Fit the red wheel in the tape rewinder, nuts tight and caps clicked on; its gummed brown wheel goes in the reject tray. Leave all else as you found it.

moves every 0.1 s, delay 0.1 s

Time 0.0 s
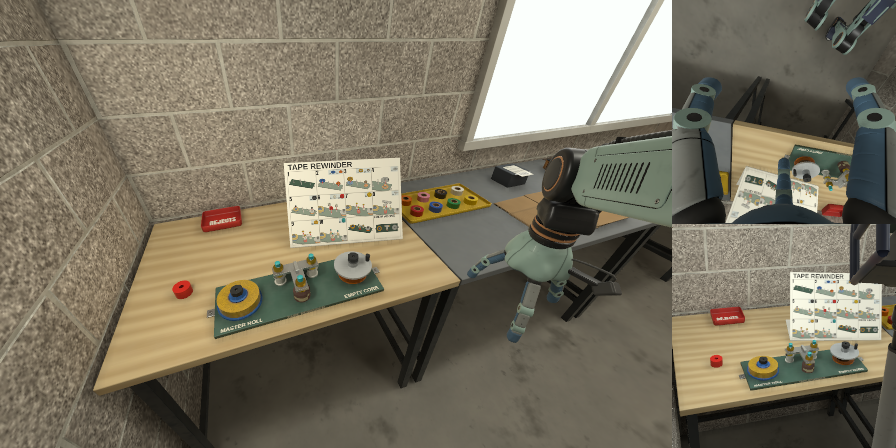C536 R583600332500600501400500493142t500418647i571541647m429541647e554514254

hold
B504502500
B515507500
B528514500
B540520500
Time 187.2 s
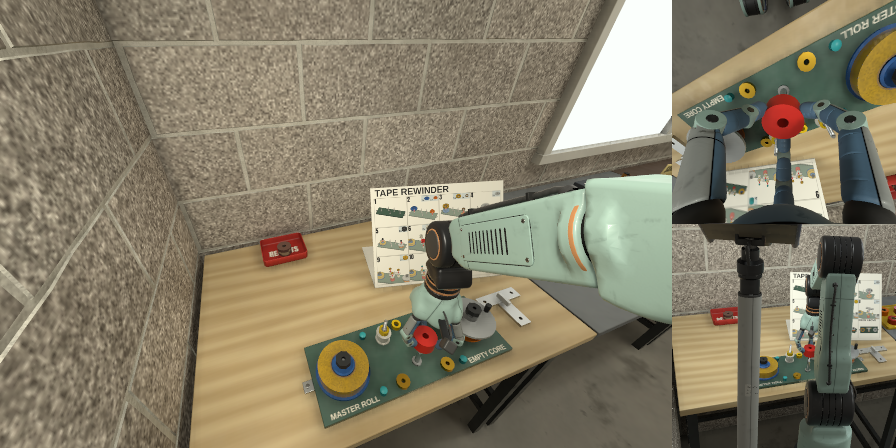C536 R546627330500600500419500559041t500470646i524514646m476513646e551515259

R500525500
R500525500
R500524499
R500522499
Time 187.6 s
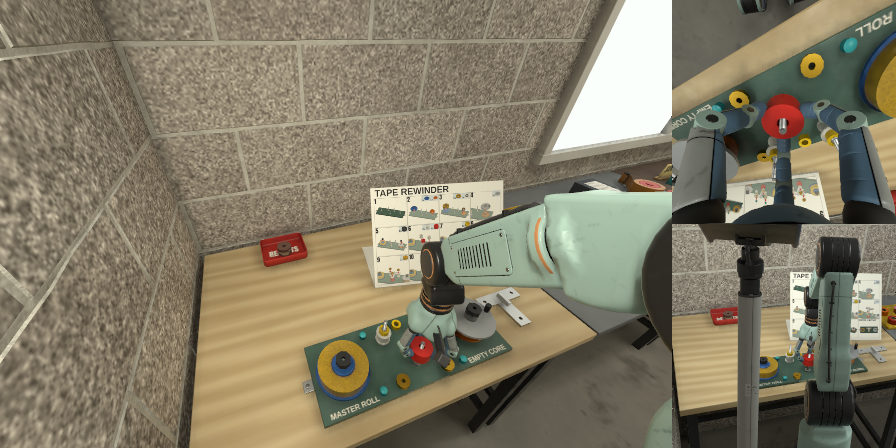C536 R546638330500600500419500559041t500470646i524514646m476513646e550517265

R500516500
R500510500
hold
hold
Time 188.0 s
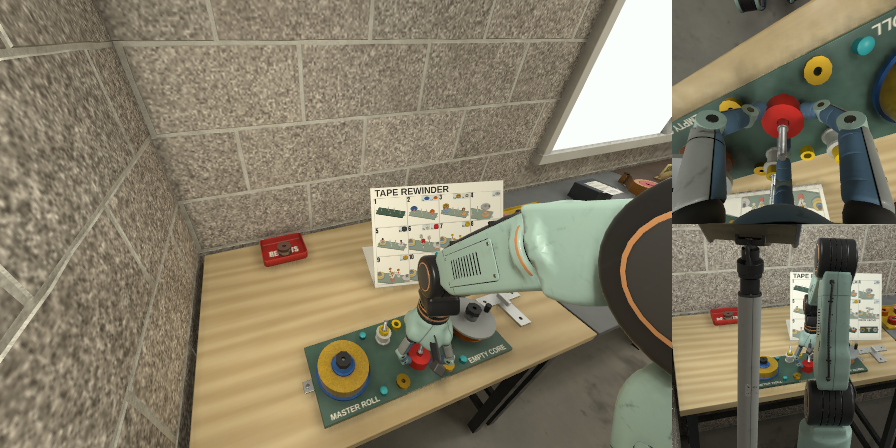C536 R546644330500600500419500559041t500470646i524514646m476513646e550519270

hold
Rt500507498i492495497m507496497
Rt500499500i499500500m501500500
Rt500498500i502501500m498501500
Rt500496500i504502500m497502500
Rt500496500i504502500m496502500
hold
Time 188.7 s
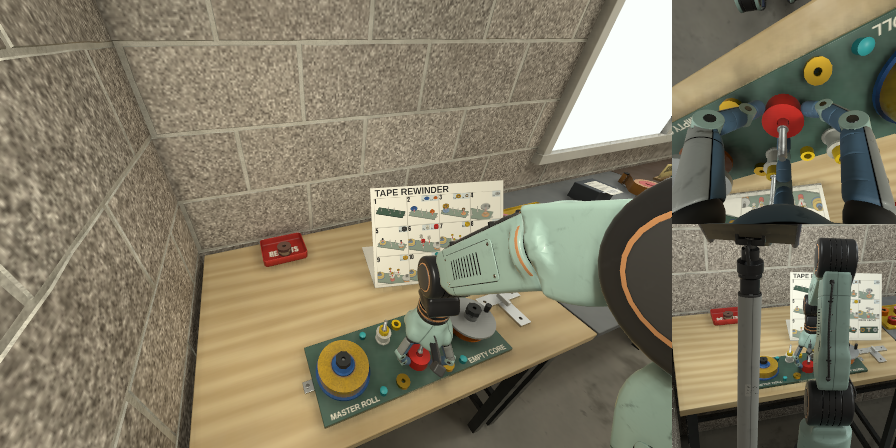C536 R546644330500600500419500559047t500467646i527516646m474515646e550520270

Ri503502500m496502500
Rm497502500
R500497500i502501500
R500491500
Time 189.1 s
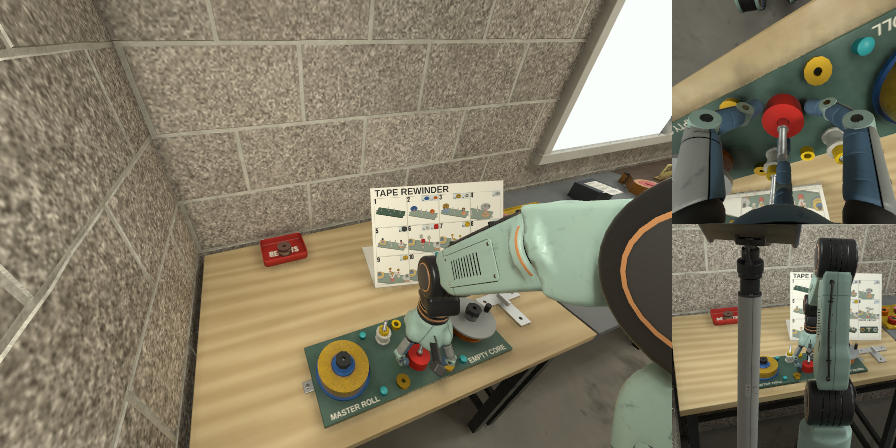C536 R546644330500600500419500559054t500464646i531518646m470517646e550519270

R500479500
R500466501t500499500
R500461502500501500500m499501500
R499464503499503500500
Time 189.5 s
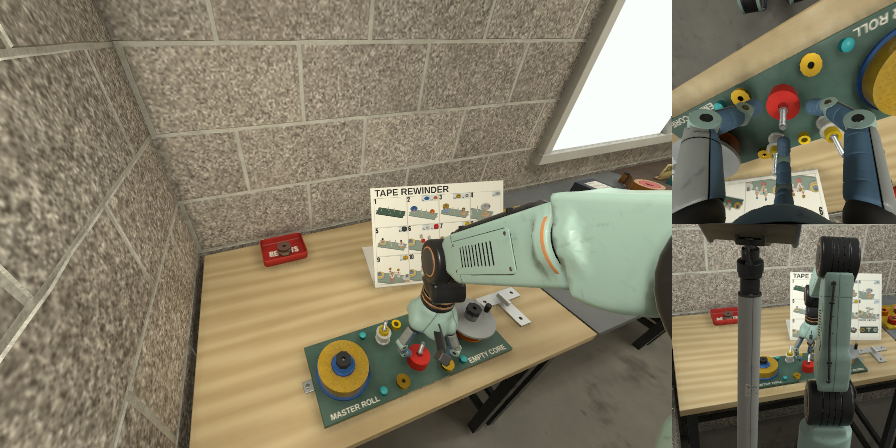C536 R546633330500600501419500559056t500464646i531518646m469518646e550517264

R496471513499509500500
R491478528500517500500
R487490539500522500500
R486501543500524500500
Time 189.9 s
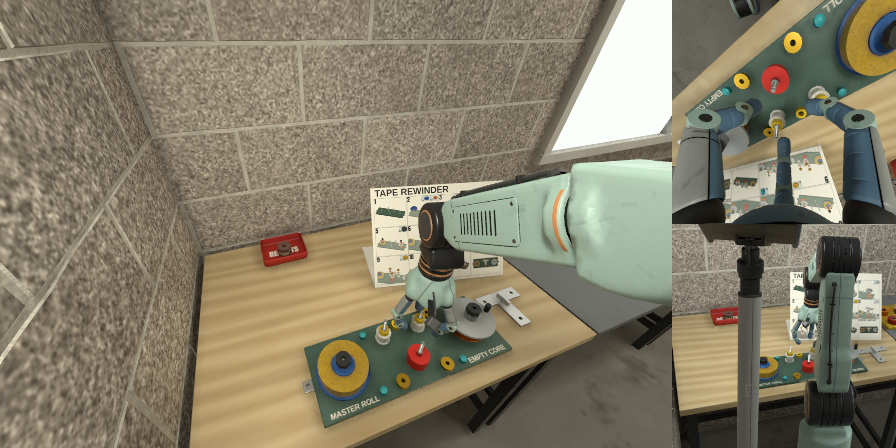C535 R543621338500600500432500573057t500463646i531518646m468518646e550516262

R488512537500521500500
R492521525501516500500
R496527513501510500500
R498531505
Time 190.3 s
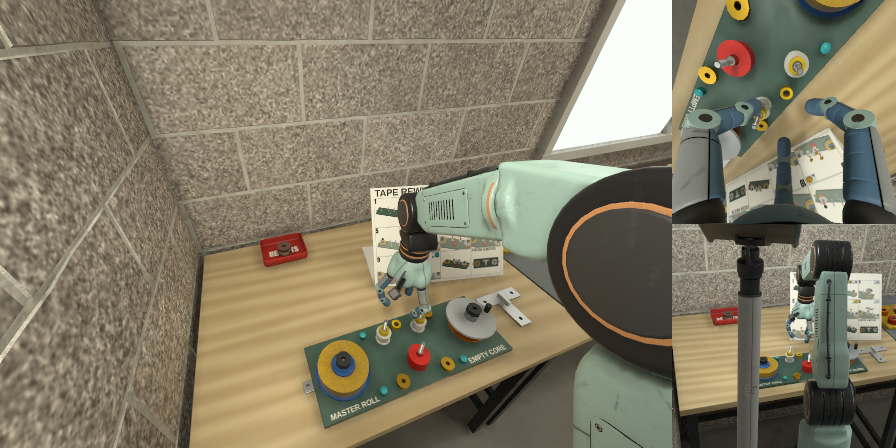C536 R539627352500600499455501589057t500463646i531518646m468518646e548523276

R499528501
R500518499
R501510499
hold
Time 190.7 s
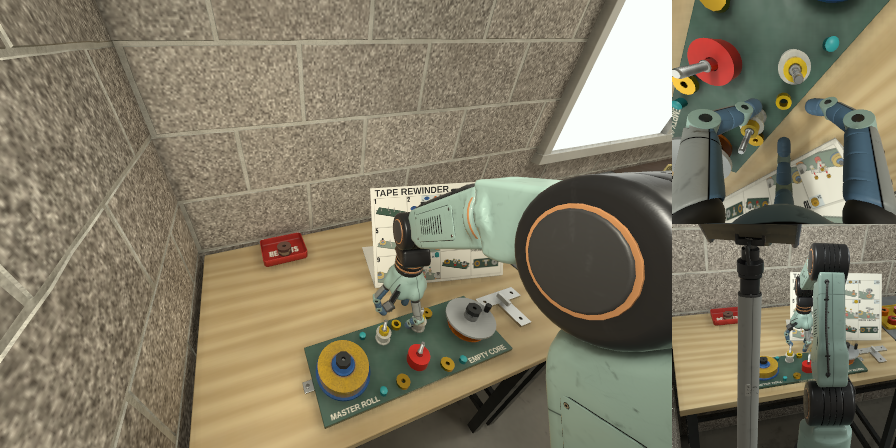C536 R538638353500600500457500590057t500463646i531518646m468518646e547527282

hold
hold
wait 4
R500507500t500504500i496498500m504498500
R500514500
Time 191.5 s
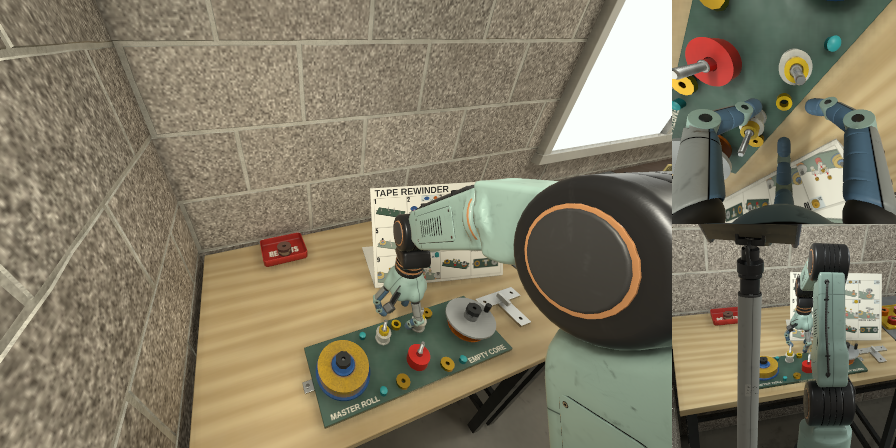C536 R538638353500600500457500590057t500463646i531518646m468518646e547527282

R500519500t500504500
R500521499t500504500i496498500m504498500
R500517499t500500501i499500500m501500500
R500511500t500504499i495497498m505497498
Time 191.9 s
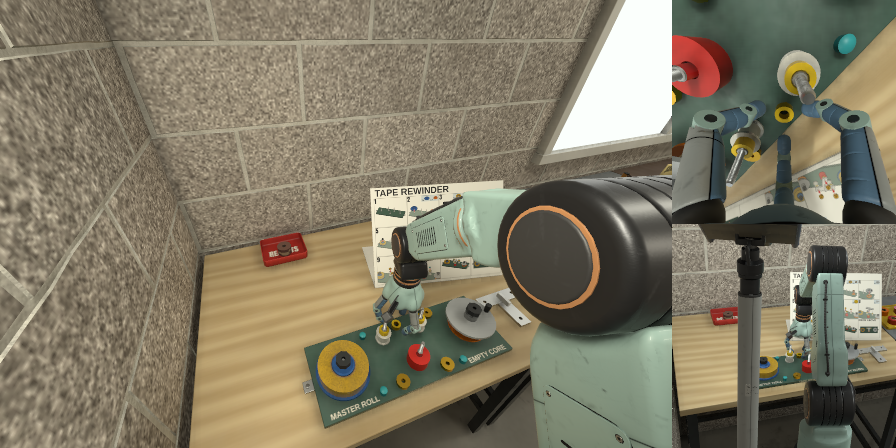C536 R538647353500600500457500590046t500469646i527515646m473516646e547529286

Rt500502500i499499500m502499500
R500501500t500505499i495497499m505497499
Rt500508498i490494497m510494497
Rt500502500i498499500m502499500
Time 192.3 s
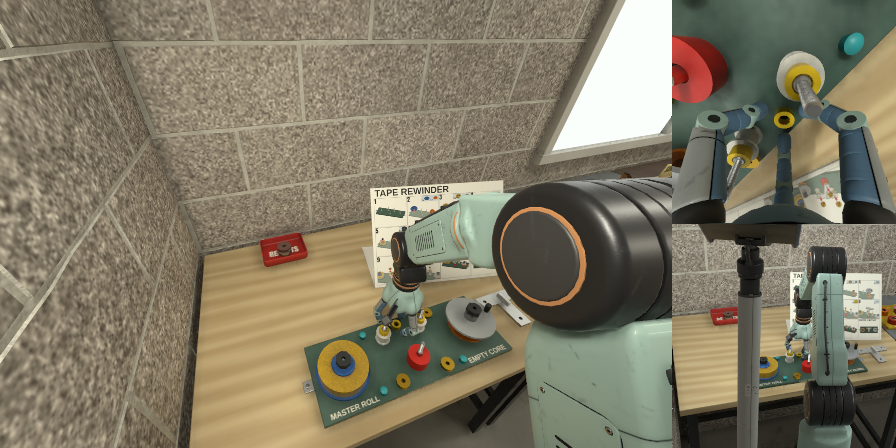C536 R538648353500600500457500590038t500472646i523513645m477514645e547530287

Rt500502501i499499502m501499502
Rt500501502i500500503m499500503
Rt500503501m501499501
Rt500504500i496498500m504498500
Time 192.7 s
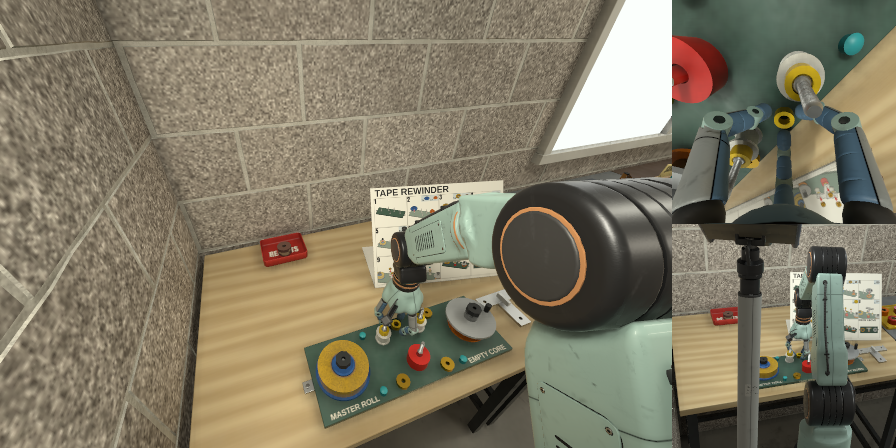C536 R538648353500600500457500590031t500476647i520511647m479512647e546530287

Rt500505500i495497500m504497500
Rt500505500i495497500m504498500
Rt500505500i495497500m504498500
Rt500503500i497498500m505497500
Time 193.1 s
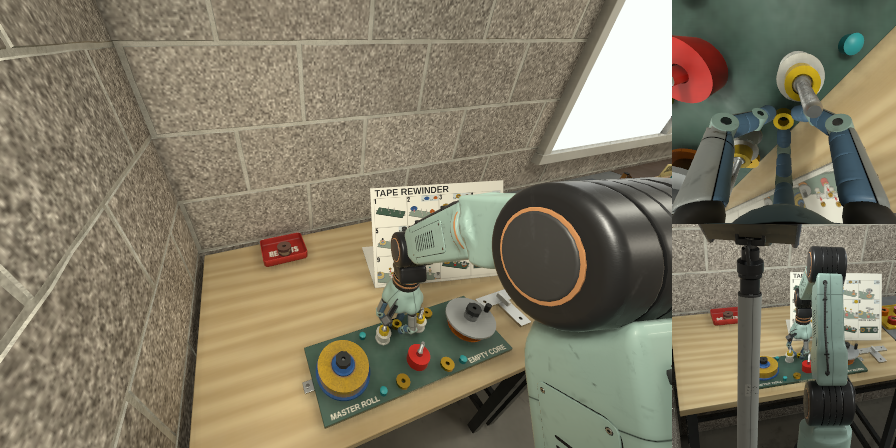C536 R538648353500600500457500590021t500481647i516509647m483510647e547530287

Rt500503498i495497497m504498498
Rt500507496i490494494m509495495
Rt500511494i485492491m513492492
Rm514492492
R500499500m513493493
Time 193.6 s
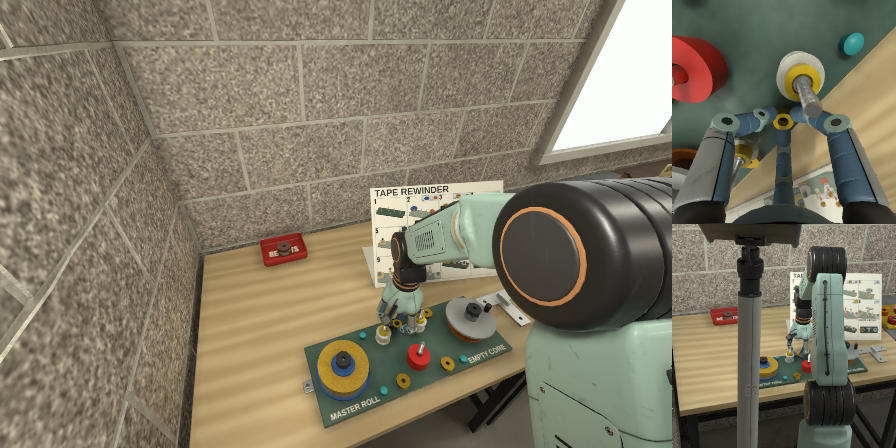C536 R538648353500600500457500590018t500483646i514508646m484509646e547530287

R500493500t500510496i487492493
R500485500
R500472500
R500462501
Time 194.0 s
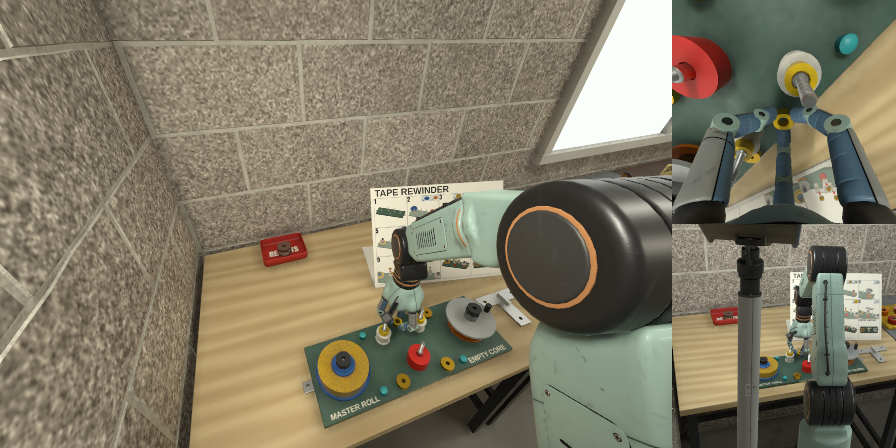C536 R538645353500600500457500590018t500483646i514508646m485509646e547529285

R499459501
R500463499
R504470490
R507477479
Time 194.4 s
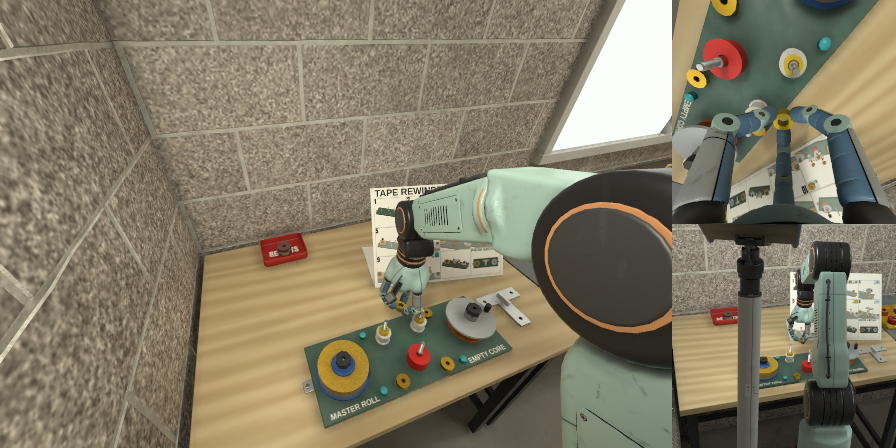C536 R538628353500600500457500590018t500483646i514508646m485509646e548524278

R511485466
R514493459
R514501461
R511507469
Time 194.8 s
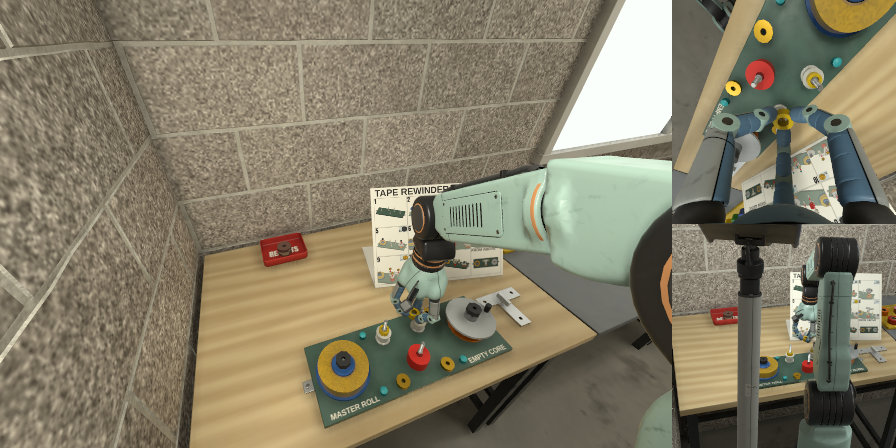C536 R543621339500600500457500590018t500483646i514508646m485509646e550517264

R506510482
R503510492
R501506498
hold
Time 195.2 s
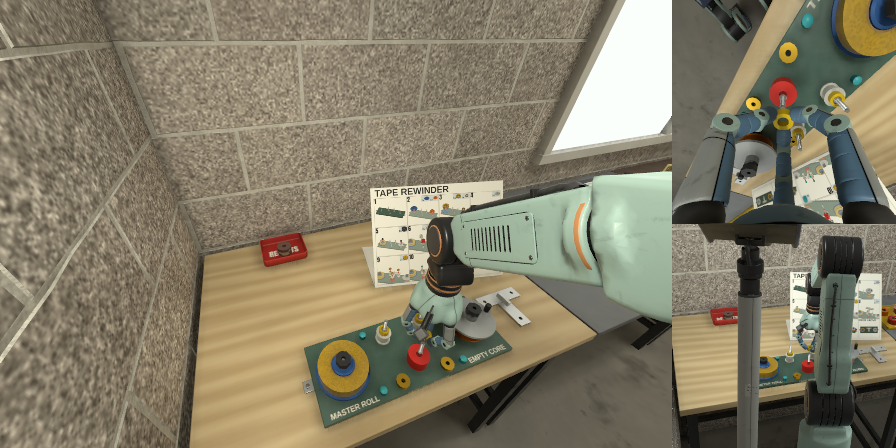C536 R546625330500600500457500590018t500483646i514508646m485509646e551515258

hold
hold
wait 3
R499504499
R499509498i488491493
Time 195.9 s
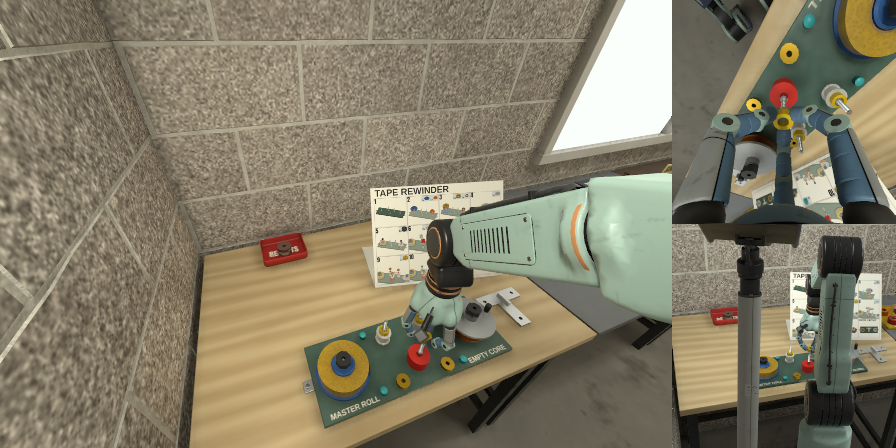C536 R546626330500600500457500590018t500483646i514508646m485509646e551515258

R499514499
R500518500
R500522500
R500524499
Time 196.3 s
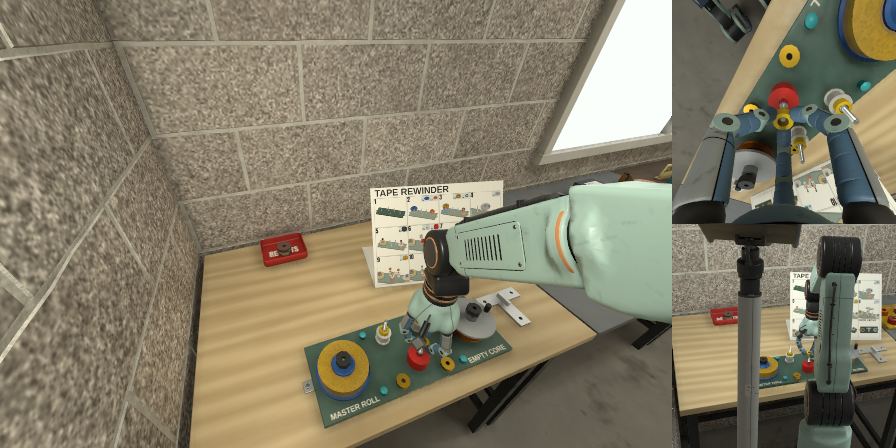C536 R546633330500600500457500590018t500482646i514507646m485509646e550517263

R500519499
R500512500
R500506500
hold
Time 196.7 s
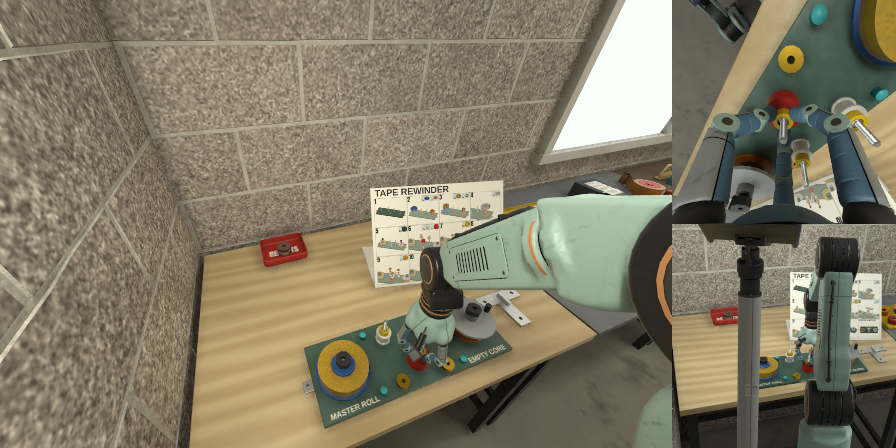C536 R546640329500600500457500590018t500482646i514507646m485509646e550518267

hold
hold
Rt500505498i493496497m507496497
Rt500501500i499500500m501500500
Rt500498500i502501500m498501500
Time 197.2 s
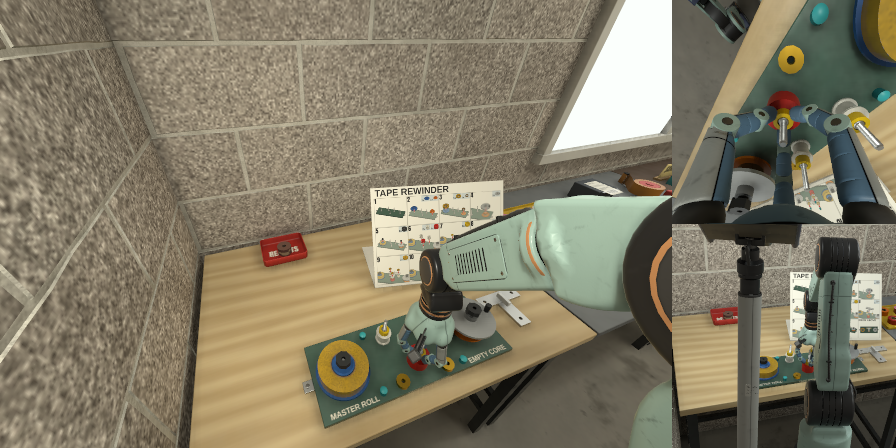C536 R546640329500600500457500590018t500482646i515508647m485509646e550518267

Rt500496500i503502500m496502500
Rt500496499i503502499
Rt500497500
Ri503502500
